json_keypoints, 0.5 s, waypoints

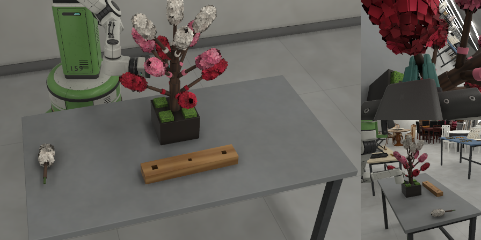R 542 477 931, 7 100 -6, 54 1 84, 12. Base. Camera 2161 498 2005, -77 1 -63, 1 100 1
{"arm": {"points": [533.3, 357.6, 937.4, 533.3, 477.0, 917.3, 550.3, 477.3, 943.9]}, "base": [0.0, 0.0, 0.000]}

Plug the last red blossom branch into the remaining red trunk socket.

{"arm": {"points": [542.6, 359.8, 930.2, 544.2, 479.2, 912.0, 558.6, 479.4, 934.4]}, "base": [0.0, -0.1, 0.000]}
